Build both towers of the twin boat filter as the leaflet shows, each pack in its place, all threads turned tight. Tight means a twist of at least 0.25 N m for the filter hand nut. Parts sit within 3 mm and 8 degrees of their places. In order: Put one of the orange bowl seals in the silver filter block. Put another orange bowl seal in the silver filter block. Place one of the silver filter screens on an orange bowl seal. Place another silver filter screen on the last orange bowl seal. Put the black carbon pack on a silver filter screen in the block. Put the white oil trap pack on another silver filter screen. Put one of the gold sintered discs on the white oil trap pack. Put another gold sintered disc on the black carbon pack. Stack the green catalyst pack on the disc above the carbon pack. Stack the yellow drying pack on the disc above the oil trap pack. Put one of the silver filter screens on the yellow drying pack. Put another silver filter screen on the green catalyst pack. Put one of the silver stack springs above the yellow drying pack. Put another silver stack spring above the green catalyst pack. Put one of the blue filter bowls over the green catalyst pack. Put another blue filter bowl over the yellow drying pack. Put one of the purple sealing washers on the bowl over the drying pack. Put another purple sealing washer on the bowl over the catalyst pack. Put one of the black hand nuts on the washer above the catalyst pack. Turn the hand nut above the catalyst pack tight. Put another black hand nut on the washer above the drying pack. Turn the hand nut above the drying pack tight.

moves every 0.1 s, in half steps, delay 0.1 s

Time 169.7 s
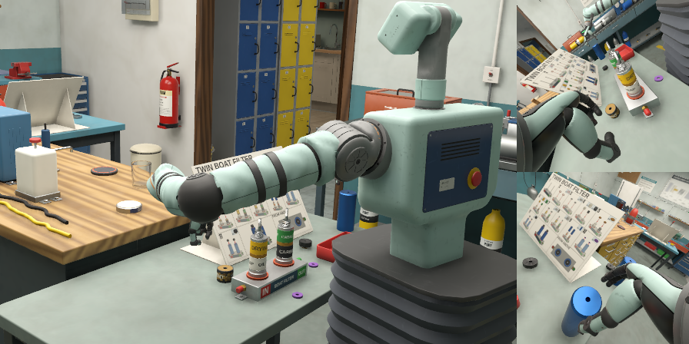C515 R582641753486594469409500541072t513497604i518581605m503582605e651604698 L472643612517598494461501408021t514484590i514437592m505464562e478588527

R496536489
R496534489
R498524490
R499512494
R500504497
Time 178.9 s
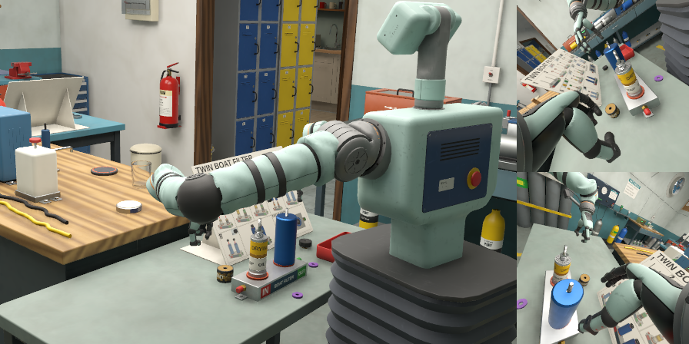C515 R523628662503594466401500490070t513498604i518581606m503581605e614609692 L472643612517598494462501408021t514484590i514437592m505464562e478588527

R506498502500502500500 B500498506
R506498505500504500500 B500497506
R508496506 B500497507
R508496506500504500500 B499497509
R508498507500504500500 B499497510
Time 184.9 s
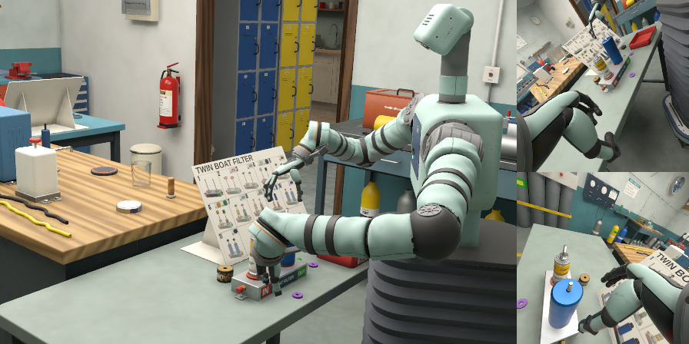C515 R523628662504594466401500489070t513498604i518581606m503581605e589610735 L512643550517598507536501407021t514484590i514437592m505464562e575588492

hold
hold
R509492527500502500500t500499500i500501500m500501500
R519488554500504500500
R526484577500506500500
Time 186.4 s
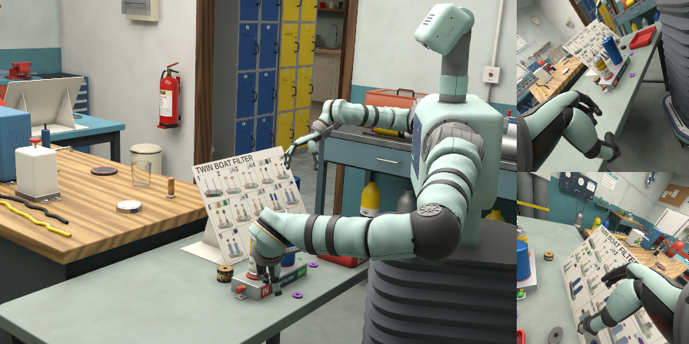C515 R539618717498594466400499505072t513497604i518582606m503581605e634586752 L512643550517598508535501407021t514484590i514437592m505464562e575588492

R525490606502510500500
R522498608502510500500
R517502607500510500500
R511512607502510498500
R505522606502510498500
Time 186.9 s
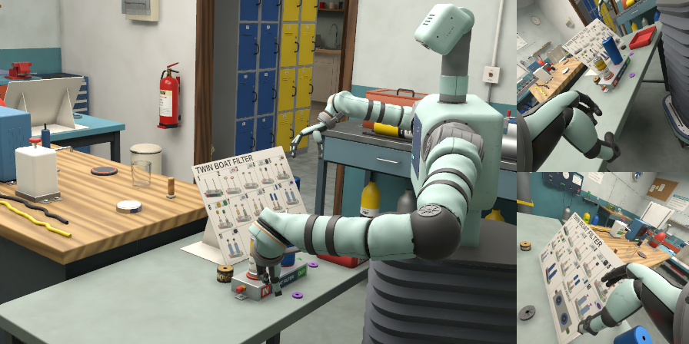C515 R545616746495594465401499514072t513497604i518582606m503581605e642587750 L512643550517598508536501407021t514484590i514437592m505464562e575588492

R497530603502510500500e468524502
R490540598502510500500
R483548593500510500500
R481554591502510500500
R480558585502510500500
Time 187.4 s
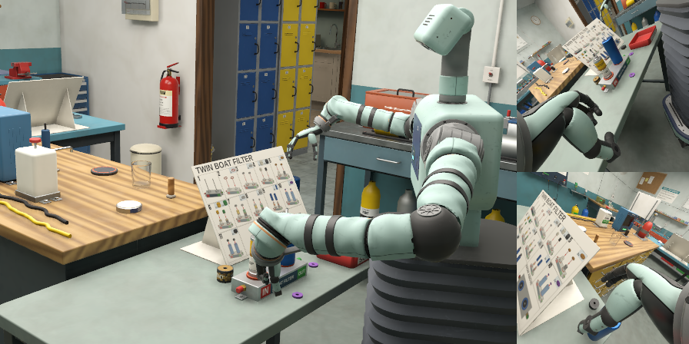C515 R542626774492594466403500522072t513497604i518582606m503581605e632592751 L512643550517598507536501407021t514484590i514437592m505464562e574588492

R481560575502508500500
R486554550502506500500
R493544525502506500500
R499526508
hold
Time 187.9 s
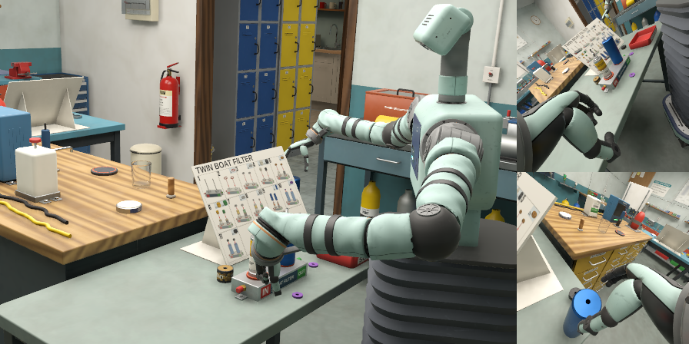C515 R538640791490593466404500529072t513497604i518582606m503581605e616598749 L512643550517598507536501407021t514484590i514437592m505464562e575588492

R502500498
hold
R500500498
R497514494
R497530488
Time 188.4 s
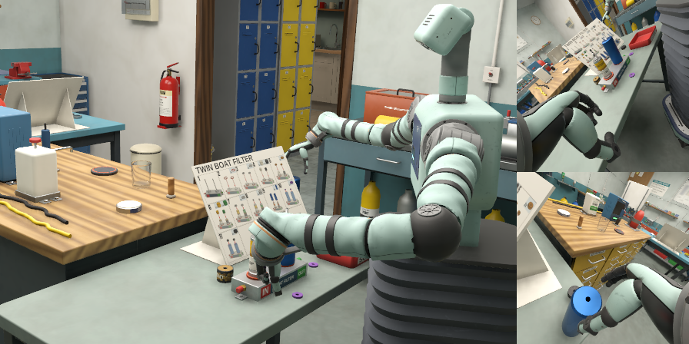C515 R538642792490594467404500529072t513497604i518582606m503581605e615599749 L512643550517598507536501407021t514484590i514437592m505464562e575588492

R498536486
R499534488502500500500
R499524490
R499512494
hold
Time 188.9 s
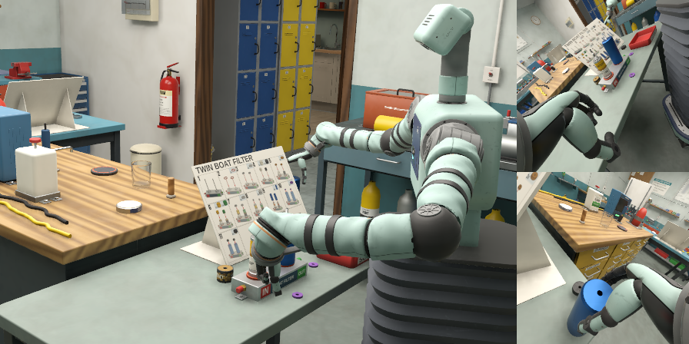C515 R537651789490594467404500529072t513497604i518582606m503581605e615603747 L512643550517598507536501407021t514484590i514437592m505464562e575588492

R502498498
hold
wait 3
R502496498
R501496496
hold
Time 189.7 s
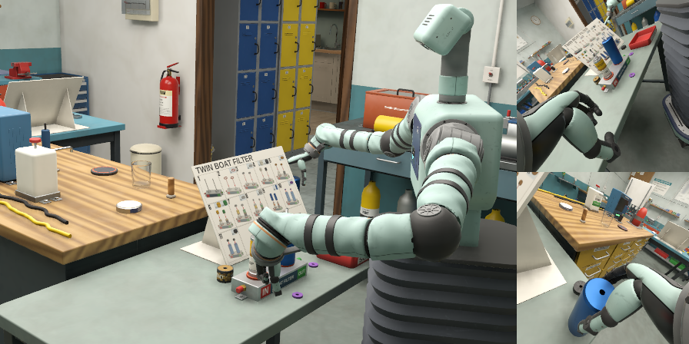C515 R537652789490594467404500529072t513497604i518582606m503581605e615604747 L512643550517598507536501407021t514484590i514437592m505464562e575588492

hold
hold
Rt500506500i500495500m500494500
R502498500t500512500i500490500m500489500
R502500500t499512500i500489500m500488500
Rt499512500i500490500m500489500
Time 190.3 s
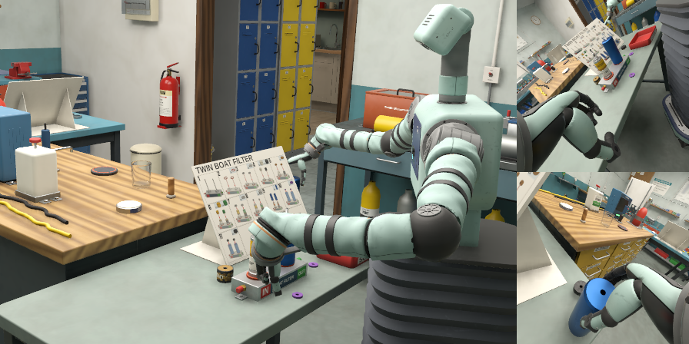C515 R537652788490594467404500529057t513505605i518574606m503574605e615604747 L512643550517598507536501407021t514484590i514437592m505464562e575588492

R502500498t500501500i500501500m500499500
Rt500511500i500496500m500497500
Rt501522497i499489499m500494498
R502496500t502528495i499483498m500490498
R504482500
R512464497500498500500t501528494i500481497m501488498
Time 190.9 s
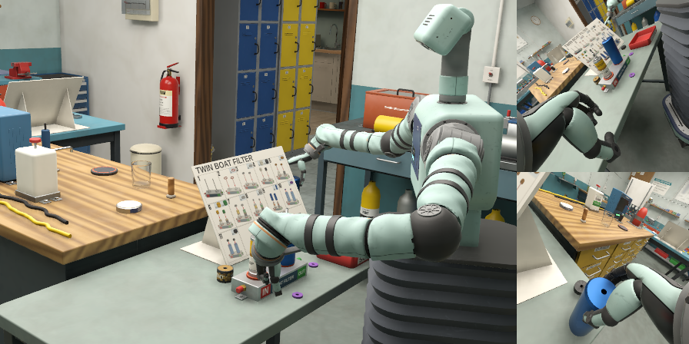C515 R537652788490594467404500529051t513509605i518572605m503572605e615604747 L512643550517598507536501407021t514484590i514437592m505464562e575588492

R533442492500494500500
R557424487500490500500
R572418483500486500500
R580420476498484500500
R569424457498484500500
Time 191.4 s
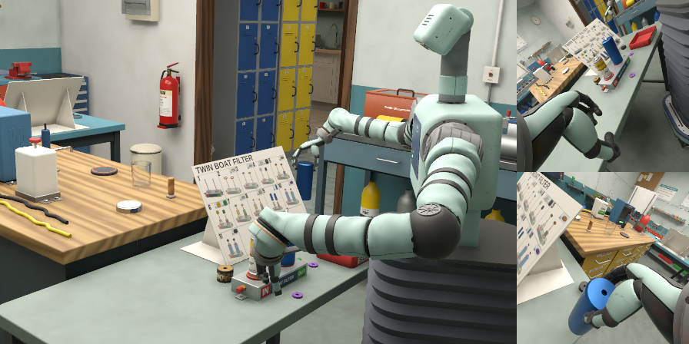C515 R550636786493594468402500521050t512508605i519570605m504572605e629597749 L512643550517598507536501407021t514484590i514437592m505464562e575588492

R550430435498484500500t504529494i498483498
R524440416498484500500
R500450401498484500500
R481460396498484498500
R469468395498484498500
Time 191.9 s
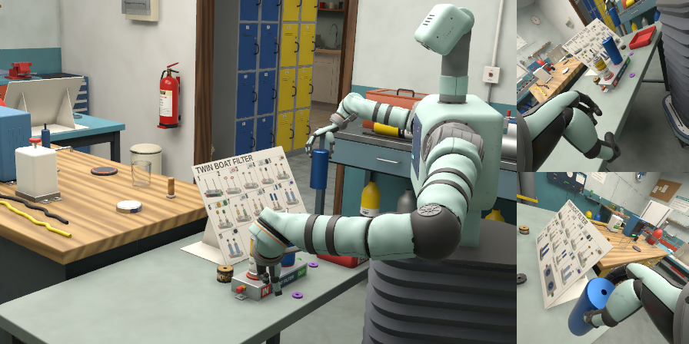C515 R557621765497594467400500507050t514508605i517571605m503572605e646589748 L512643550517598507536501407021t514484590i514437592m505464562e575588492

R463474396498484500500
R459476396496484502500
R459478398498484502500e467490512
R457478399498484500500e455490514
R457478397498486500500e447482515
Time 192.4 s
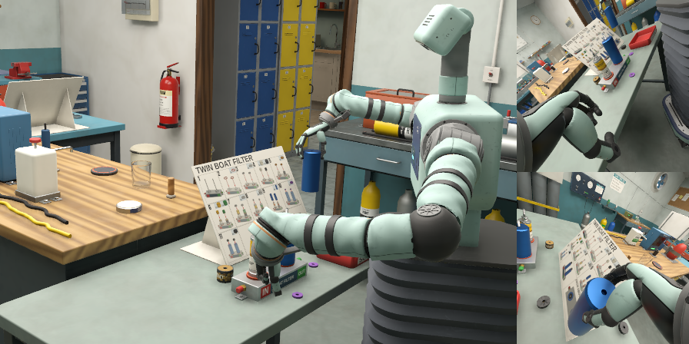C515 R547616737503594467400501493050t514508605i517571605m503572605e642584751 L512643550517598507536501407021t514484590i514437592m505464562e574588492

R457476397498486502500e443472515
R459478396498486502500e437474514
R459478398498486502500e427484509
R457476399498488502500t501528494i500482498e418500504
R457476399498492502500e411510499
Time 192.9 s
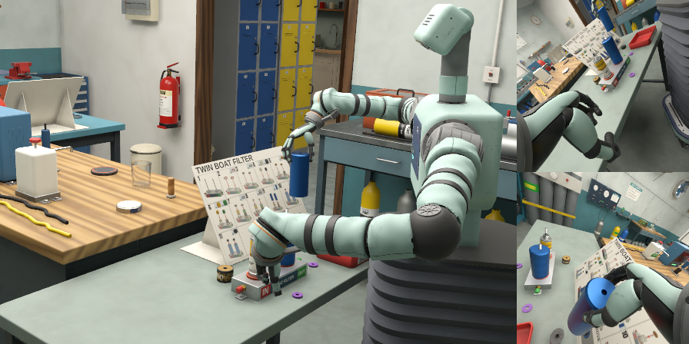C515 R535611709508594467402501479050t514508605i517571605m503572605e625578754 L512643550517598507536501407021t514484590i514437592m505464562e575588492

R457478399e402520490
R457476397e397524483
R459476396e394526473
R459478396
R457476397
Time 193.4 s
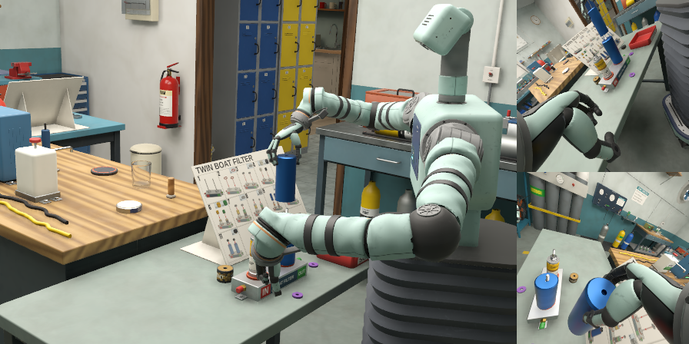C515 R523607682509594467403501477050t513508605i518571605m503572605e599583751 L512643550517598507535501407021t514484590i514437592m505464562e575588492

R457476397
R459476398
R459476398e403506430
R459478396
R461478400
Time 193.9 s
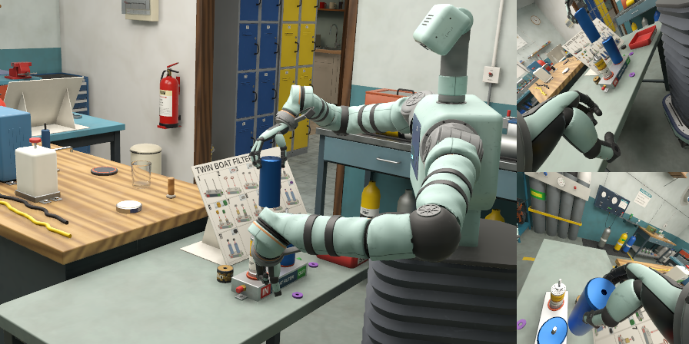C515 R511603654509594467403501477050t513508605i518571605m503572605e570586736 L512643550517598507536501407021t514484590i514437592m505464562e575588492

R467480415
R476484435
R487486461
R496490486
hold
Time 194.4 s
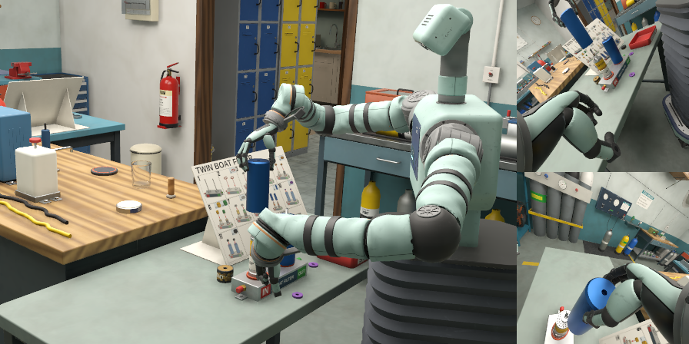C515 R504600636508594467403501477050t513508605i518571605m503572605e555583720 L512643550517598508536501407021t514484590i514437592m505464562e575587492

R502494502
hold
hold
hold
hold
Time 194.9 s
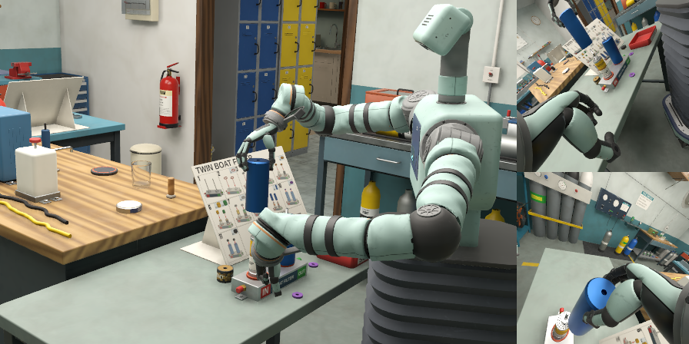C515 R504600635508594467403500477050t513508605i518571605m503572605e555583719 L512643550517598508535501407021t514484590i514437592m505464562e575588492

hold
R505496505
hold
hold
hold
R506494487502500500500
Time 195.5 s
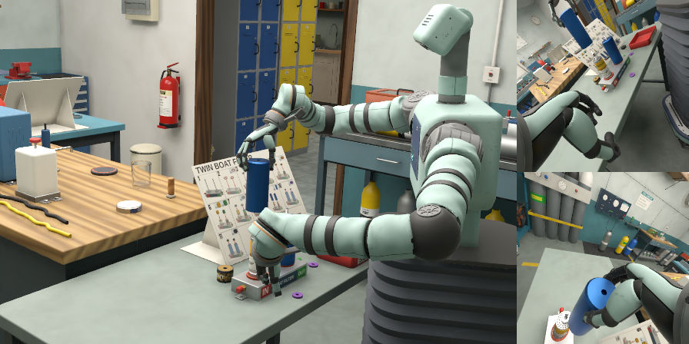C515 R504600636508594467403500477050t513508605i518571605m503572605e555583719 L512643550517598508536501407021t514484590i514437592m505464562e575588492

R510494470
R511498462502500502500
R511502462502500502500
R511508474502500500500t503528494
R507514489
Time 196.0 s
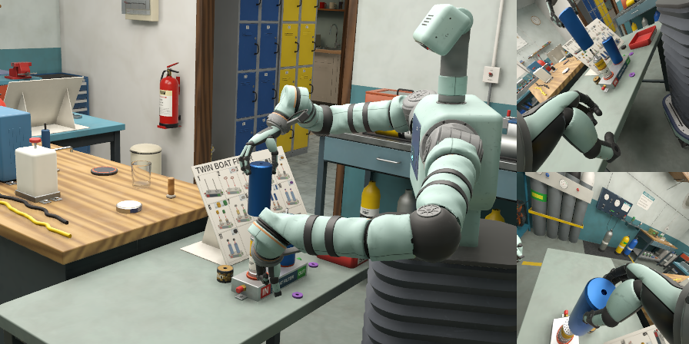C515 R506601628508595469403500477050t513508605i518571605m503572605e552582714 L512643550517598508536501407021t514484590i514437592m505464562e575588492

R506520497
R504526501e505528493
R502536502
R502546502
R504548500
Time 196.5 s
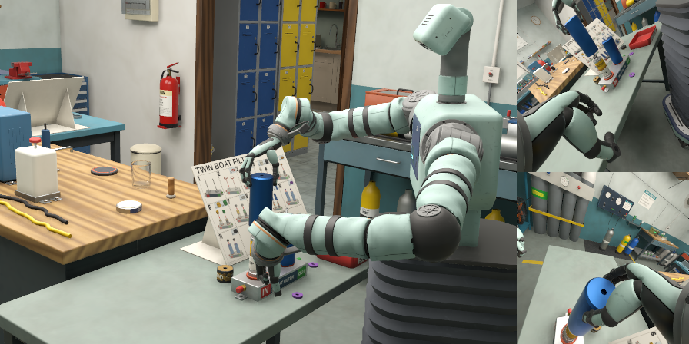C515 R506608626508595469403501477050t514509605i518571605m503572605e552588712 L512643550517598508535501407021t514484590i514437592m505464562e575587492

R504548501
R502560504
R502572504
R504566501
R504552501
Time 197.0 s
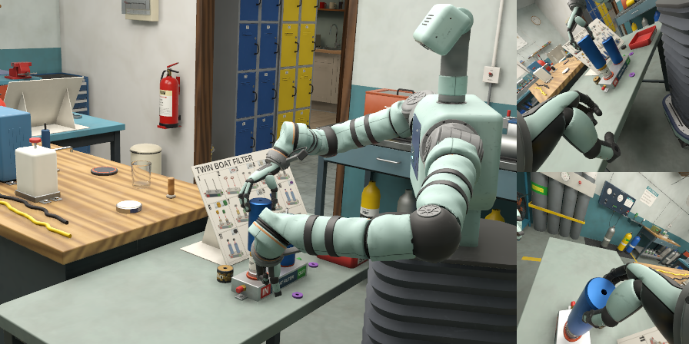C515 R506626626508595469403501477050t514509605i518571605m503572605e557599712 L512643550517598508536501407021t514484590i514437592m505464562e575588492

R502532502
R502518502
R502516502
R504520501
R504520501
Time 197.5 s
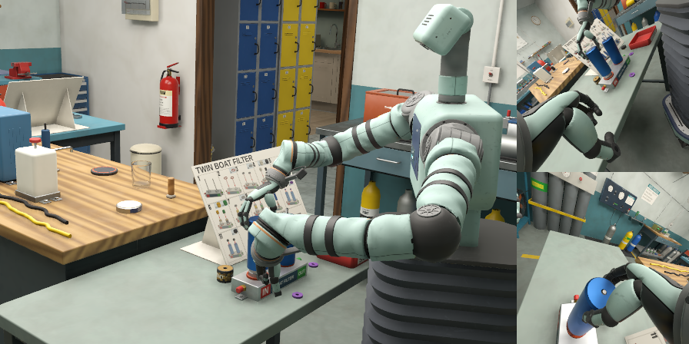C515 R506636626508595469403501477050t514509605i518571605m503572605e560605711 L512643550517598508536501407021t514484590i514437592m505464562e575587492

R502516502
R502508502
hold
hold
Rt501521497i499486499m500491499
